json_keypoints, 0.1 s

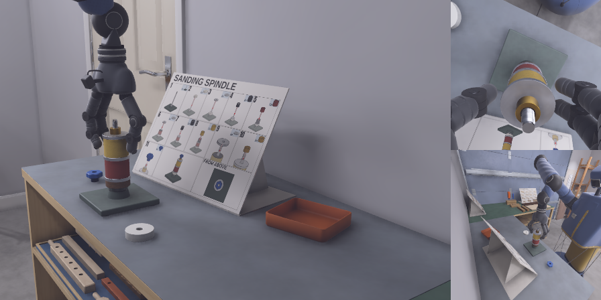R 616 148 146, 0 0 -100, -66 75 0, 71, tips 0 -48 177, 15 46 178, -15 46 178. Base. Camera 592 -1005 425, 22 94 -26, 97 -23 1
{"arm": {"points": [616.2, 148.1, 266.5, 646.3, 113.9, 146.5, 586.0, 182.3, 146.5], "thumb": [0.0, -47.6, 176.6], "index": [15.2, 46.1, 178.2], "middle": [-15.2, 46.1, 178.2]}, "base": [0.0, 0.0, 0.000]}

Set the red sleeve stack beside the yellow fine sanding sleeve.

{"arm": {"points": [615.9, 147.9, 238.0, 646.4, 113.8, 118.0, 585.9, 182.6, 118.1], "thumb": [0.0, -47.9, 176.6], "index": [15.2, 46.5, 178.2]}}
